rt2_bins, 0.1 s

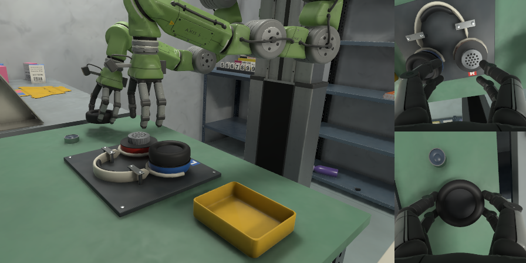R 530 -251 904, 31 -3 -95, -11 -99 0, 79, tips 19 -47 146, 18 47 147, -18 47 146, -18 -48 146. L 536 30 962, 3 0 -100, -23 -97 0, 70, tips 18 44 147, 18 -43 147, -18 -43 147, -18 43 147. Base. Camera 886 617 1152, -63 -71 -32, -76 66 3

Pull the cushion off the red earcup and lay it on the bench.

0 128 128 121 128 128 128 125 128 128 128 128 128 128 128 128 128 128 128 128 128 122 126 129 130 116 113 128 128 128 128 128 128 128 128 128 128 128 128 128 128 128
